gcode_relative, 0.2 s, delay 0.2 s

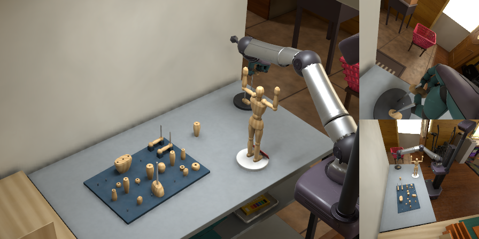R 745 -235 158, 13 0 -99, 1 -100 0, 7, tips 17 31 107, 18 61 108, 6 44 66, -10 41 59, -21 40 53. Base. Camera -703 1328 1517, 62 -49 -61, -62 -79 0

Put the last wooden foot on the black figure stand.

G91 G1 X0.1 Y0.2 Z-18.5 A0.0 B0.0 C0.0 S3.0
